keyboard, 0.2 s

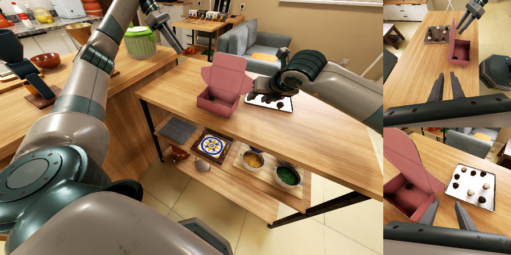R 280 353 494, 4 77 63, 99 4 -11, 50. L -54 227 697, 60 79 -14, -23 0 -97, 20. Base. Camera 441, 0 74 67, 100 0 0

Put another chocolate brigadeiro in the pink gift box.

R> d28 f5 w31 q6 l1
